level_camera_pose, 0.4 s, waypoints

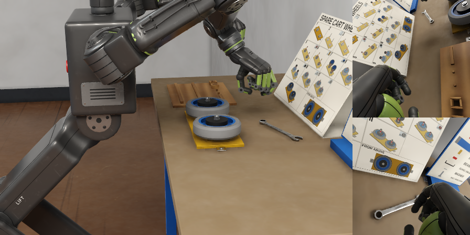R 209 427 1491, 0 100 0, 92 0 -39, 12, tips 17 28 106, 17 66 108, 7 44 74, -10 40 66, -21 39 59. L 171 388 1923, -1 100 -1, -58 0 82, 11, tips 17 -28 106, 17 -66 108, 6 -44 74, -9 -40 66, -21 -39 59. Base. Camera 508, -1 31 95, 100 2 0
R552607623500600500592500461012t500500500i500500500m500500500r500500500l500500500 L543597731499600499442500582011t500500500i500500500m500500500r500500500l500500500 B500500500

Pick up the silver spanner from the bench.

R554607622500600500600500505015t500498500i500502500l500500499 L543597731499600499442500582012t501500500m500501500r500500499l499500499
